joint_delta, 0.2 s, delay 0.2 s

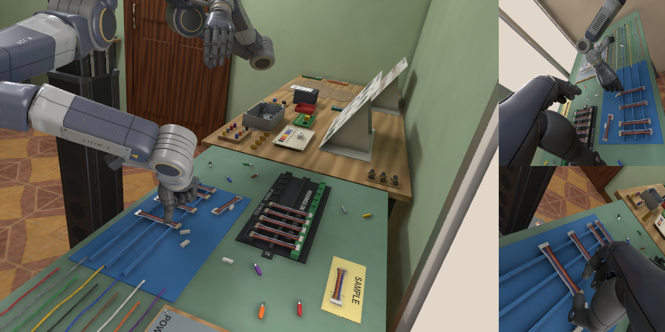R joints 78 75 -110 99 110 -76 -99, 314 -256 44, 0 1 -100, -40 92 1, 11, tips 17 28 107, 18 66 108, 6 43 74, -10 41 66, -22 39 59. L joints 46 75 -43 144 95 -84 27, 248 39 319, 10 -24 -97, -37 89 -26, 96, tips 15 12 123, 21 -106 124, 4 -106 125, -13 -107 122, -28 -104 102. Torso joints 583. Base. Camera 633 -815 490, -25 87 -44, 94 33 12

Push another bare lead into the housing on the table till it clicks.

R712489393647419661654501t501499500i500500500m500500500r500499500l500500500 L499501500496500499499500 T499 B500500500
